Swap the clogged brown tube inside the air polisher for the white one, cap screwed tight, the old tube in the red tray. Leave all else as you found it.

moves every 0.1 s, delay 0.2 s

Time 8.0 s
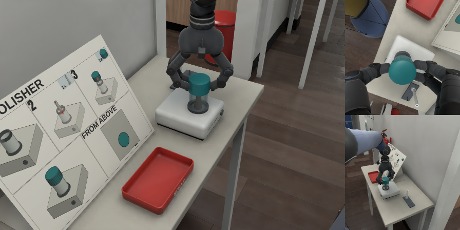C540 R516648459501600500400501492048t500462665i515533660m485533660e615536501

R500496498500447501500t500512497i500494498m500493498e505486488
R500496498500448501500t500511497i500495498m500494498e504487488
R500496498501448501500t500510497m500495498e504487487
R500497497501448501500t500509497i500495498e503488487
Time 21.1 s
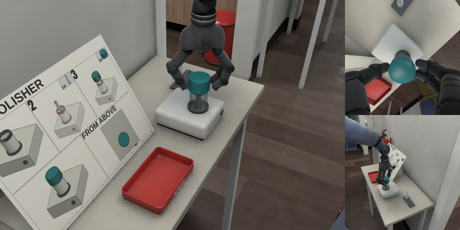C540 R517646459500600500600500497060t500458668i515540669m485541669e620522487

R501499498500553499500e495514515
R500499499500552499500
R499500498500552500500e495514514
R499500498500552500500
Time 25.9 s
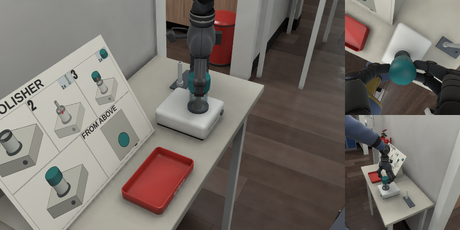C540 R516646460500600500487500599048t500463662i515533660m485533660e621507461

R499497497501454500500
R499497498500472500500
R500497498
hold
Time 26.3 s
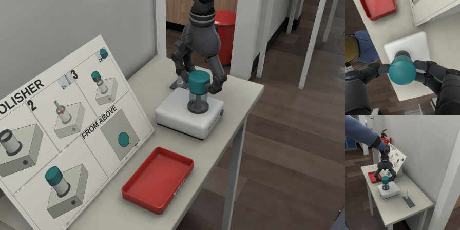C540 R516646460500600501427500568048t500463662i515533660m485533660e620504452

hold
R500497498500504500500t500505498i500495498m500495498
R500497498500507500500t500501500i500499500m500499500e500505513
R500497498500512500500t500499501i500501500m500501500e501509523
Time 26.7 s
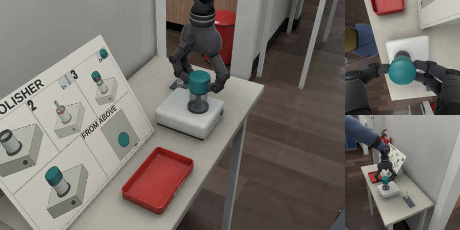C540 R516646460500600500425500566048t500463662i515533660m485533660e621504453

R500498498500519500500t500498503i500502501m500502501e501511527
R500498498500533500500t500496506i500503503m500503503e500516538
R500498499500546500500t500492509i500506508m500502505
R500500500500553500500t500496504i500506508m500502506
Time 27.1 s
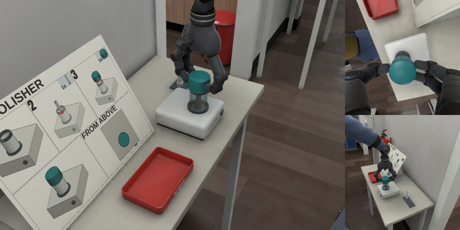C540 R516646459500600500441500581052t500460664i515535661m485536661e622508464

R500500498500554499500t500499500i500503505m500503506
R500499497500554499500t500503497m500502503
R500499498500554500500t500503497i500499500
R500499499500553500500t500503497e498513519
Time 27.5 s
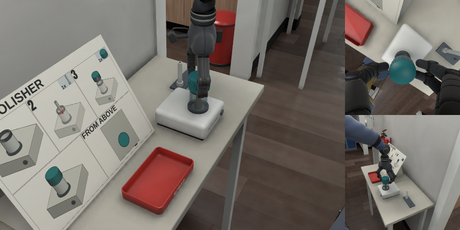C540 R516646459500600500512500599062t500456669i515541669m485540669e622514476

R501499499500552500500t500501499
R500499498500551499500
R500499498500551499500
R500499499500551499500e496513516
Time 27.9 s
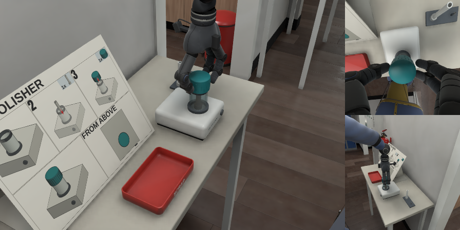C540 R517646459499600500578500563059t500459667i515541669m485540669e621520484

R500499498500551500500
R500499498500551500500
R500500498500551500500e495514515
R500500499500551499500t500502498i500497495m500497495
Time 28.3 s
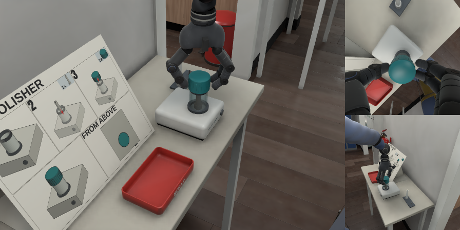C540 R517645459499600500600501494059t500458667i515540669m485540669e620526491

R500499498500551499500t500505494i500495493m500495493e495513513
R499499498500550500500t500504494i500495492m500496492
R500499498500534500500t500499502i500496495m500496495
R501499499500512500500t500499504i500500501m500501501
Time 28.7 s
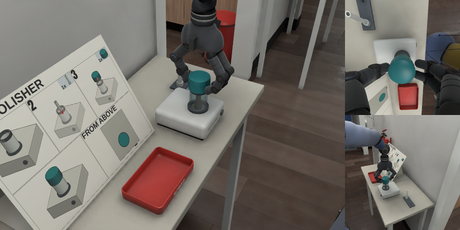C540 R517646459500600500569500428053t500460664i515536664m485536663e618531497

R500498498500495500500t500503503i500499502m500499502
R500499498500487500500t500509498i500495498m500495498e499496495
R499499498500475500500t500511495i500493496m500493496
R500498498501460500500
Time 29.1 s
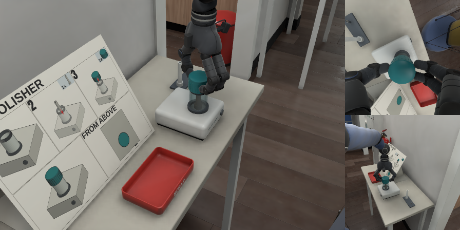C540 R517646459500600500558500419052t500460666i515535663m485535662e618531497

R500498498501450500500t500510492i500493497m500493497e502488486
R500497498501448500500m500493498
R500497498500448500500e504486485
R500496498500448501500t500509495i500494498
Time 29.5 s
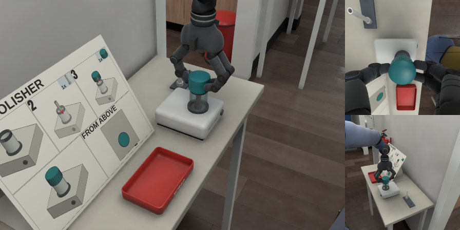C540 R517646459500600500593500463048t500462663i515533660m485532660e619526492

R500496498500448501500
R500497498501448501500e503487484
R499496498501448501500
R499496498500449501500e503487482
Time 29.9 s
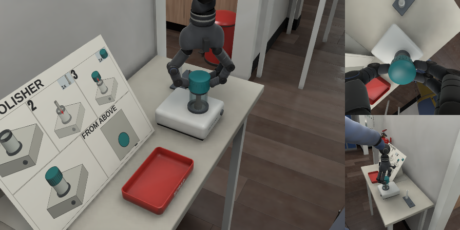C540 R517646459501600500593500537048t500462662i515533660m485532660e620521485

R500497498500449501500t500508497m500494498
R500497498500448501500
R499497498500448501500
R499496498500448500500t500507498e501488480
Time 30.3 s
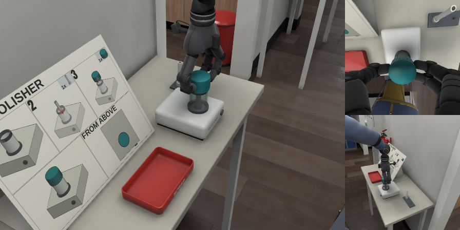C540 R517646460500600500543500590048t500462661i515533660m485533660e621515477

R499496498500448500500e501487477
R499497498500447500500
R500497500500449501500
R500496500500461501500
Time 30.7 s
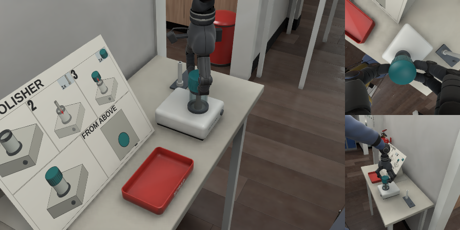C540 R516645459500600500469500595048t500462662i515533660m485533660e622510467

R500496499500475500500
R500497499500488500500
hold
hold
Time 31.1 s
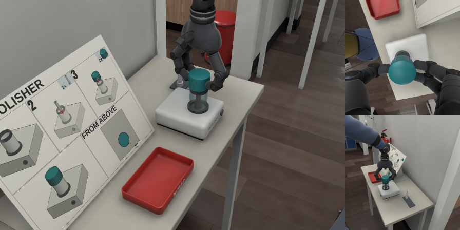C540 R516644459500600500427500568048t500462662i515533660m485533660e622507462

R500499498
R500498498
R501489499
R503479501501501500500
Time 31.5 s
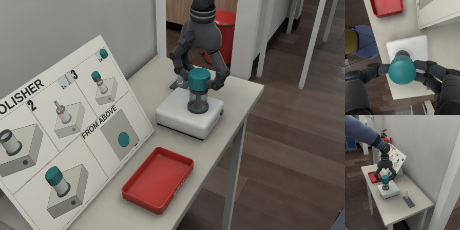C540 R516644459500600500426500568048t500462662i515533660m485533660e623507463

R510476509501505500500
R518481517500509500500
R521490523500510500500
R519499525500510500500e516504518
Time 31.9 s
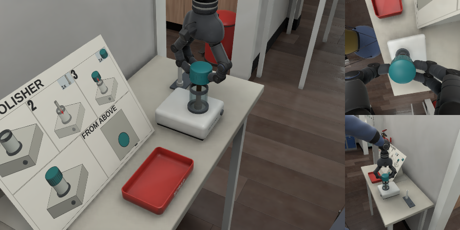C540 R519637462500600501430499571048t500462662i515533660m485533660e630505462

R515505522500509499500e510509526
R512508518500507499500i500493497m500493497e506510525
R512515520500509499500
R514524524501513500500e503517532
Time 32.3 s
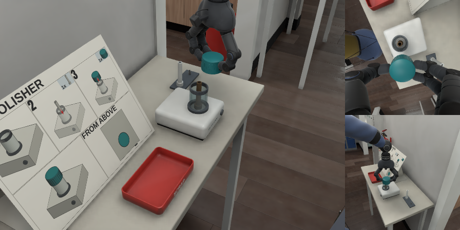C540 R527637472500600500440500580048t500462662i515533660m485533660e636507472

R514534527501516500500e502527545
R513541527500517500500
R511545525500517500500
R509543521501517500500
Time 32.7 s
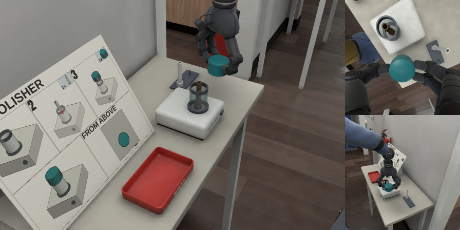C540 R532648483500600500456500590048t500462662i515533660m485532660e637516487

R507538516501515500500e494530535
R506532513501512500500e497531536
R505526510501507500500
R503521505501504500500
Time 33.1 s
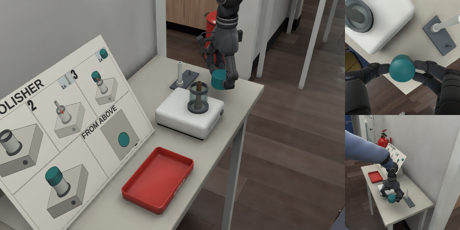C540 R536666492500600500478500598048t500462662i515533660m485532660e635528501

R500515500
R500512498
R500507499
hold
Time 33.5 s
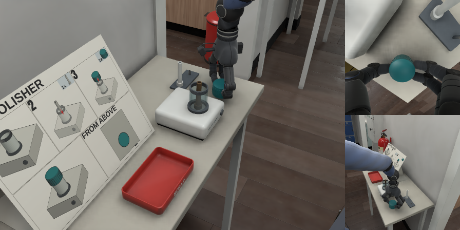C540 R537675494500600500483500599048t500462662i515533660m485532660e633532505

R500503499
Ri500493498m500493498
Rt500507499i500494498m500494498
Rt500502500i500498500m500498500
R500501499t500500501i500501500m500501500
Rt500498503i500502502m500502502
R500499498t500497506i500503505m500503505
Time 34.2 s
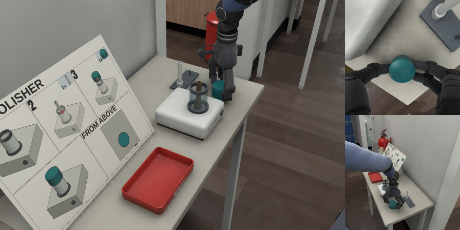C540 R537676494500600501483499599049t500461661i515533659m485533659e633533505

R500489498t500495508m500504507
R500475498t500497505i500505507m500505507
R498463493t500500501i500504506m500504506
R495458487i500504504e508482483
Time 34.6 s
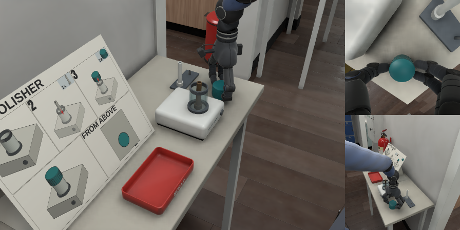C540 R537672494500600501483499599059t500456669i515537665m485538666e635531504

R491456480t500499501e503481479
R488457475t500501499e500482479
R486458473t500501499e498484479
R486460472500501500500t500503497i500496495m500497495e496484478
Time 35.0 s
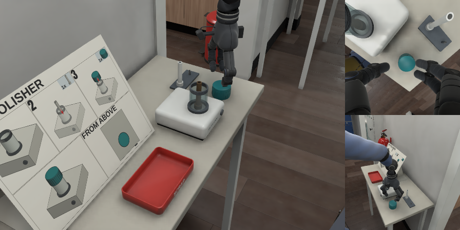C540 R534654487499600501483499599061t500457669i515540669m485540669e638523496

R485466470500503500500t500512491i500488492m500489491
R484472471500504500500i500488492m500489491
R485482475501504499500i500490495m500490495
R488490479501504499500i500492499m500491499
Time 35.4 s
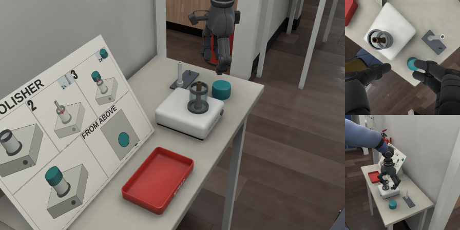C540 R527640476499600501487499599041t500467661i515531662m485531661e635516487

R487495478501505500500t500502499i500490500m500489500
R486497476502507501500t500502500i500495500m500495500
R484503474503508500500t500503500i500495500m500495500
R484509473503509500500t500508500i500497500
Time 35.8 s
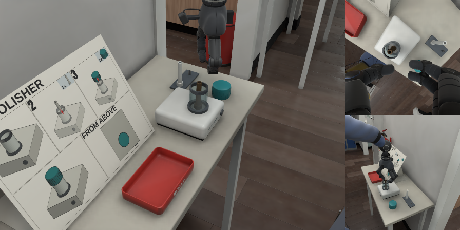C540 R522637467500600504495496600028t500471658i515521660m485521660e629515482

R487514479502508500500t500506500
R493516487501505500500t500505500
R497516494t500504500
R499514497500501501500t500501499i500498499m500498499e493505503
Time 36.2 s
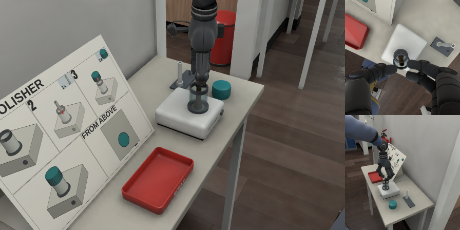C540 R517643459501600507505493600019t500477659i515518660m485519660e620517479

R500508499t500502500i500500499m500499500e497503502
Ri500501500e498502502
R500499498i500501500
hold
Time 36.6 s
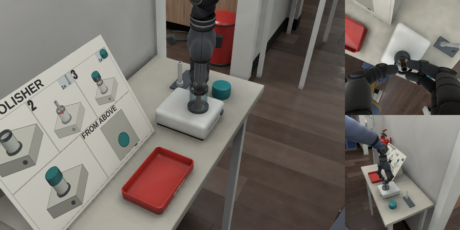C540 R516647459500600507506493600015t500480658i515518659m485518660e618518480

hold
R500501499
R500503499
R500504499
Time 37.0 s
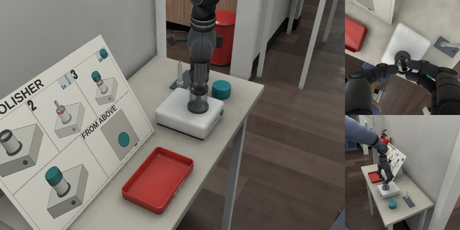C540 R516647458500600507506493600015t500480659i515518660m485518660e618518480

R500504499
R500499499
hold
hold
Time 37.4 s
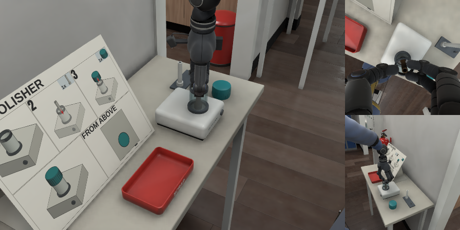C540 R516648458500600507506493600015t500481658i515518660m485518660e618519481

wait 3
Rt500503500i500497500m500496500
Rt500505500i500496500m500495500
Ri500496500m500495500
Rt500504500i500496500m500495499
Rt500503500i500496500m500495500
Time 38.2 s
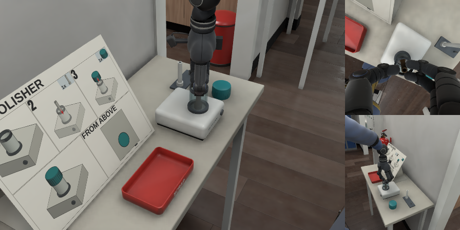C540 R516648459500600507506493600007t500484658i515515660m485514660e618519481

Rt500503500i500496500m500495500
Rt500504500i500495500m500496500
Rt500500499i500500499m500500499
Rt500501498i500499499m500500499
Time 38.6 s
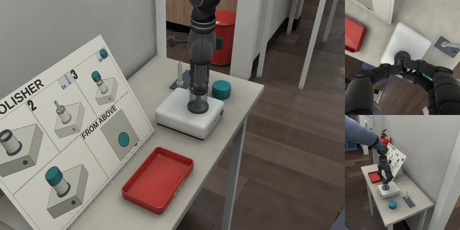C540 R516648459500600507506493600000t500487659i515511660m485509660e618519481

Rt500500499i500500499
R500498499t500502500i500498500m500499500
R500490499t500501500
R500480498
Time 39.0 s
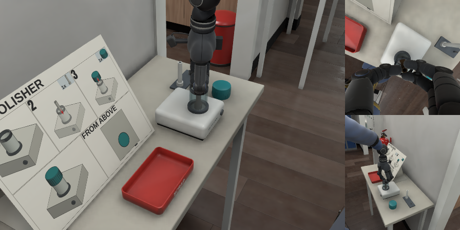C540 R516648459500600507506493600001t500487658i515512660m485509660e618519481

R500471498t500502499i500498499m500498499
R500467498
R499461498
R499458496501500500500
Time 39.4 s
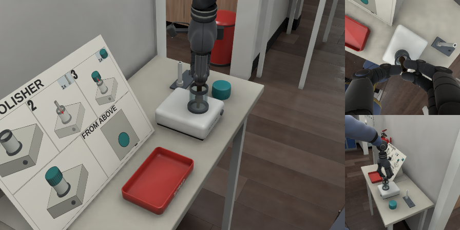C540 R516637459500600507506493600000t500488658i515511660m485508659e622515477

R498462486501499504500
R496472475500499509500i500498499e521493499
R493483465500499514500e521498509
R491493458500499516500e516502513
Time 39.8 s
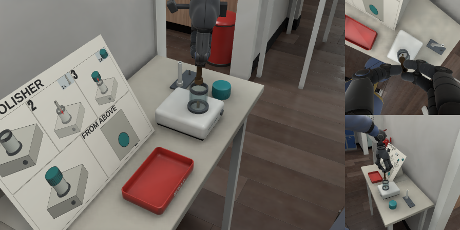C540 R515623454493600507506493600000t500488658i515511660m485507659e629510473

R490501460500499515500e509504513
R491506466499499513500t500502499e504505511
R492508471499499511500i500497499e500505510
R492510474499499510500e497506508
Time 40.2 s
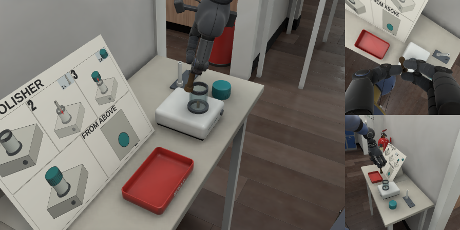C540 R511622439473596507506494600000t500488658i515511660m485507659e633510476

R490516469500499513500
R487523462500499516500m500498500
R486530459500498519500
R485536460500498520500
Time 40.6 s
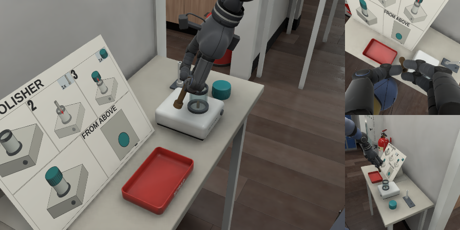C540 R507628426457590507506495600000t500488658i515511660m485507659e630512477

R484540462500498520500e460509490
R484541464501499520500e452510482
R486538468501499519500e450513479
R489534471500499516500e451515477
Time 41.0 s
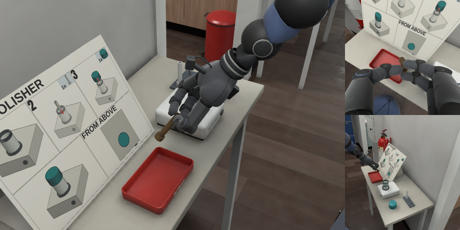C540 R499644411434575507505495600000t500488658i515511660m485506659e613515471

R492525478500499512500e460512480
R494518485500499509500e470510484
R497509492e483507492
Ri500498499
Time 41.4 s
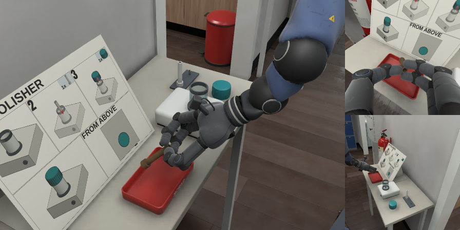C540 R495655402422562506504496600000t500488658i515511660m485506659e597520462

R500500499501500501500
R501500499
hold
R500500499
